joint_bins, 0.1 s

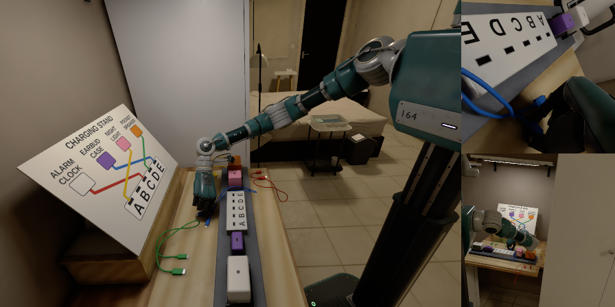R joints 34 45 -38 67 -86 64 79, 572 -270 27, 31 1 -95, 0 100 1, 4, tips 14 34 125, 15 62 126, 7 44 75, -10 40 66, -22 39 59. Torso joints 841. Base. Camera 629 282 556, -25 -84 -49, -95 31 -5

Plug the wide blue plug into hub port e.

128 128 128 128 128 128 128 0 129 131 127 130 124 126 128 128 127 128 128 127 129 128 126 128 128 128 128
